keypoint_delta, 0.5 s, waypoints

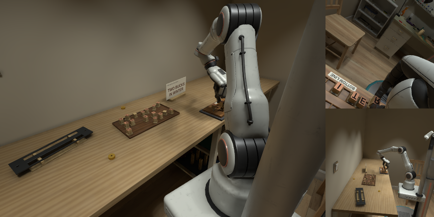R 323 383 825, 2 100 -1, 65 -2 -76, 4, tips 22 48 176, 22 84 178, 10 64 89, -14 61 79, -31 59 72. Base. Camera 1264, -1 46 89, 100 2 0

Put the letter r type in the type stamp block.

R499517500503500495497500502t501505498i501495498m500500501r500500501l501499501 B500500500
